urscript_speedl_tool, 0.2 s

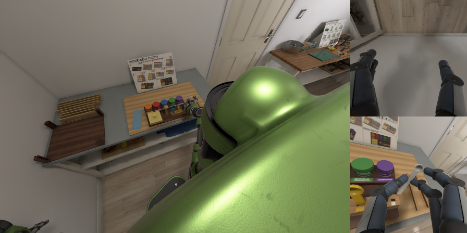R 115 687 629, 1 32 95, 91 -40 12, 16, tips 0 -9 144, 12 39 147, -12 9 148. L -640 787 -178, -14 99 2, 25 6 -97, 126, tips 0 75 145, 12 -74 147, -12 -74 147. Base. Head -45 55. Camera 830, 0 82 57, 100 0 0

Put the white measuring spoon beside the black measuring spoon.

speedl(in_tool([-0.020, -0.068, -0.039, 0.07, 0.64, -0.50]), a=5) # right
rq_move(252) # right
set_thumb([0.000, 0.000, 0.000]) # right
set_index([0.000, 0.000, 0.000]) # right
set_middle([0.000, 0.000, 0.000]) # right
speedl(in_tool([-0.001, 0.001, 0.001, 0.00, 0.00, 0.00]), a=5) # left
rq_move(0) # left
set_thumb([0.000, 0.000, 0.000]) # left
set_index([0.000, 0.000, 0.000]) # left
set_middle([0.000, 0.000, 0.000]) # left
set_base([0.000, 0.000, 0.00])
set_head([0.00, 0.00])
